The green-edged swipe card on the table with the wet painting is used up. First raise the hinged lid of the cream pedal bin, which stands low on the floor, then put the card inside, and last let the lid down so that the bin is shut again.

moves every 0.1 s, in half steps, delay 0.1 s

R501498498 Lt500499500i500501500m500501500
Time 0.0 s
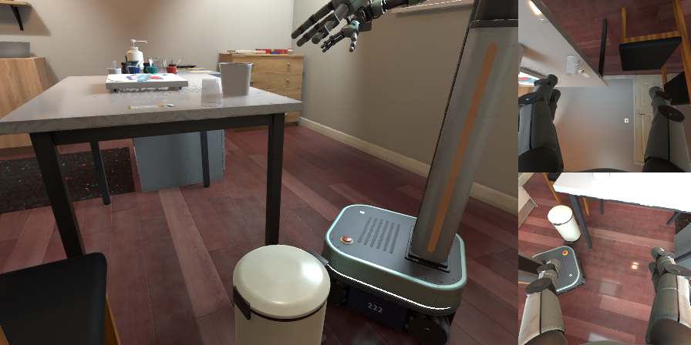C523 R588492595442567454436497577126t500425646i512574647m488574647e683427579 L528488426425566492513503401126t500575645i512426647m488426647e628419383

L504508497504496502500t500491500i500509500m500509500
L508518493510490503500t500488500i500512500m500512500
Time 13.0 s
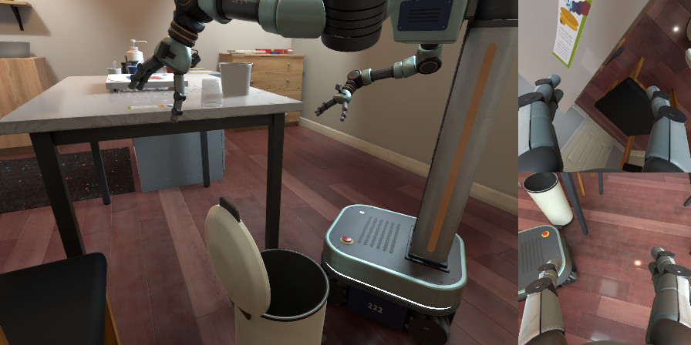C523 R588567595442567454436497577126t500425646i512574647m488574647e684501579 L439522421453587511572546447124t500571646i512430647m488430647e537481377

L485492533515536492500
L487492529517536493500
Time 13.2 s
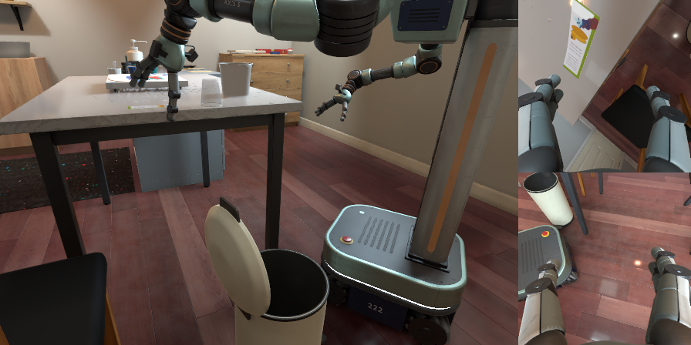C523 R588567595442567454436497577126t500425646i512574647m488574647e684501579 L438522425458588522566547441124t500571646i512430647m488430647e535482381

L491494527516534495500
L493494523513530496500
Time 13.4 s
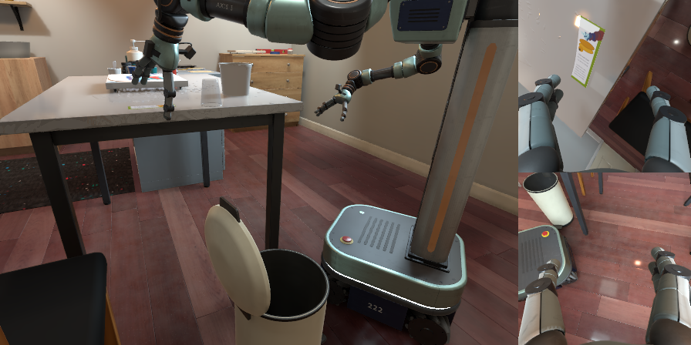C523 R588567595442567454436497577126t500425646i512574647m488574647e684501579 L437521428463587532559549436124t500571646i512430647m488430647e533484384

L496496516509522496500
L500496509505512498500
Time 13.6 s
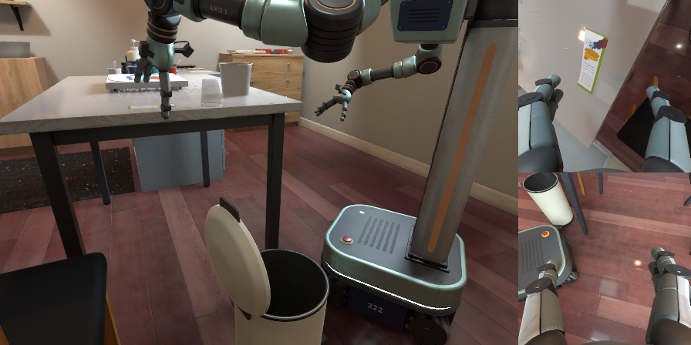C523 R588567595442567454436497577126t500425646i512574647m488574647e684501579 L436521430468586539554550433124t500571646i512430647m488430647e531484387

L501498503503504499500
hold
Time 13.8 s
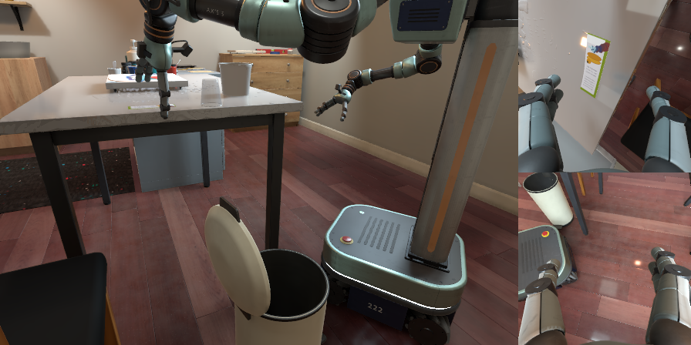C523 R588567595442567454436497577126t500425646i512574647m488574647e684501579 L436521430469586540553551432124t500571646i512430647m488430647e530484387

hold
L496524507501500503500
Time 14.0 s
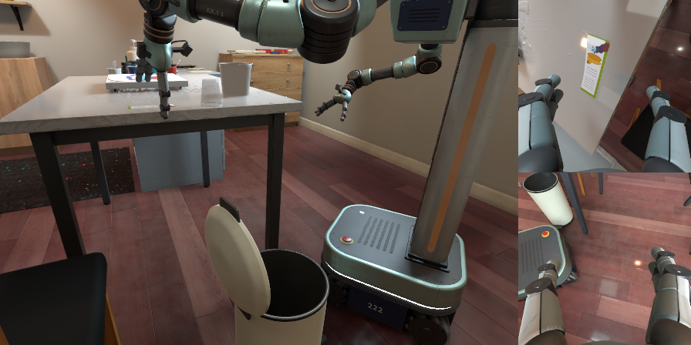C523 R588567595442567454436497577126t500425646i512574647m488574647e684501579 L436521430469586540553551432124t500571646i512430647m488430647e530484387

L492552516503500504500
L489568521504500502500
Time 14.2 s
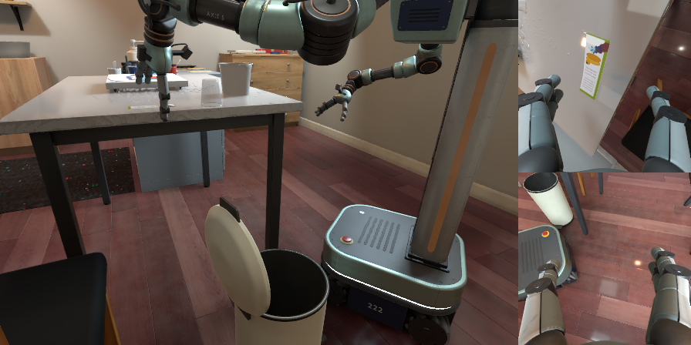C523 R588567595442567454436497577126t500425646i512574647m488574647e684501579 L435526432468585541553552433124t500571646i512430647m488430647e530487390

L489564521504498502500
L494550517
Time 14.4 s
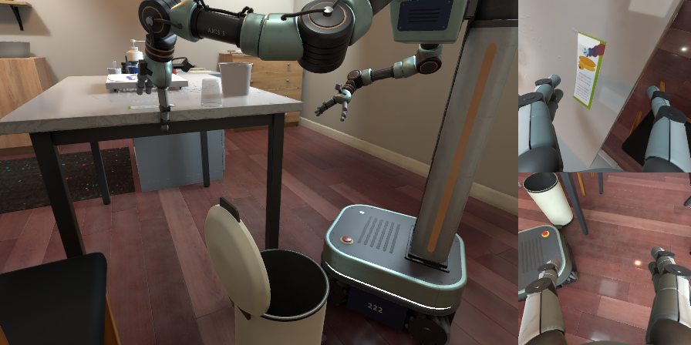C523 R588567595442567454436497577126t500425646i512574647m488574647e684501579 L434533434468585542553553434124t500571646i512430647m488430647e530490393

L498532508501500503500
L500516500
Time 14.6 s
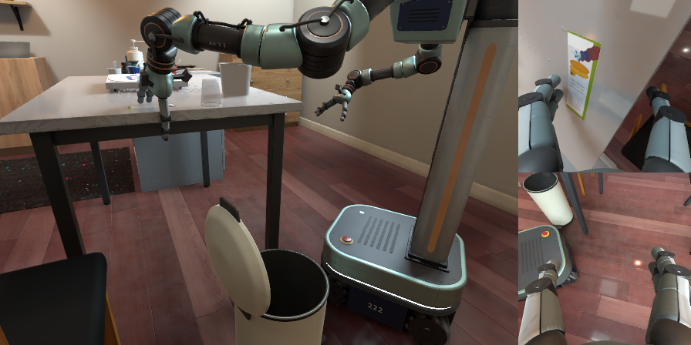C523 R588567595442567454436497577126t500425646i512574647m488574647e684501579 L433537435467584542552554434124t500571646i512430647m488430647e530492395

L501510498
hold
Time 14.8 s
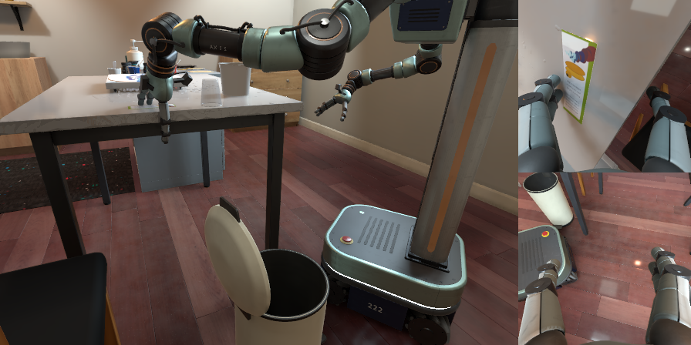C523 R588567595442567454436497577126t500425646i512574647m488574647e684501579 L433538435466584543552554434125t500571646i512429647m488429647e531492395

Lt500500499i500501500m500501500
hold
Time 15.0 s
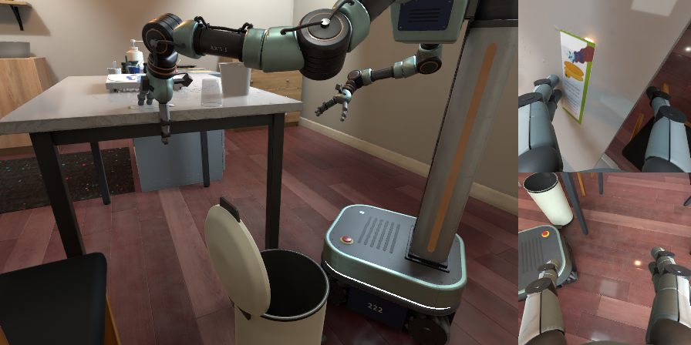C523 R588567595442567454436497577126t500425646i512574647m488574647e684501579 L433538435466584543552555434126t500571646i512428646m488428646e531493395

hold
L509504491502492501500
L518506482503484504500i500503501m500502501
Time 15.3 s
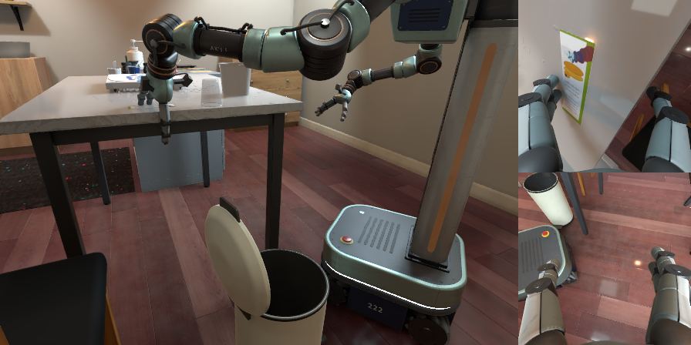C523 R588567595442567454436497577126t500425646i512574647m488574647e684501579 L433538435466584543552555434126t500571645i512428646m488428646e532493394

R501498498 L526506475504478505500m500503501
L528506472506474505500
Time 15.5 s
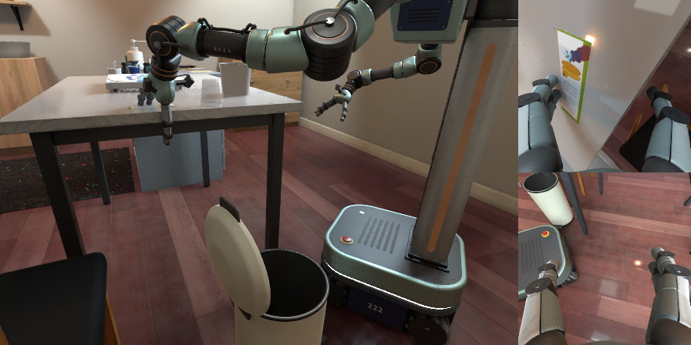C523 R588567595442567454436497577126t500425646i512574647m488574647e684501579 L435539434461582542555557439126t500571645i512427646m488427646e536492388

L528508472508474506500i500505501m500505501
L528508472507474508500
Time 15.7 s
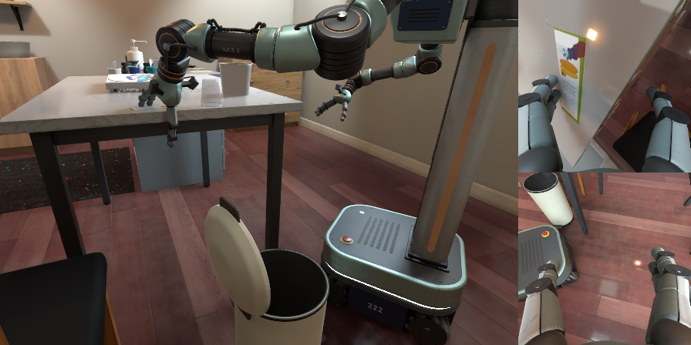C523 R588567595442567454436497577126t500425646i512574647m488574647e684501579 L437539431456580540559560446126t500571645i512427646m488427646e540490382

L527508473507472508500i500505502m500505502
L526508475507472508500i500505502m500505502
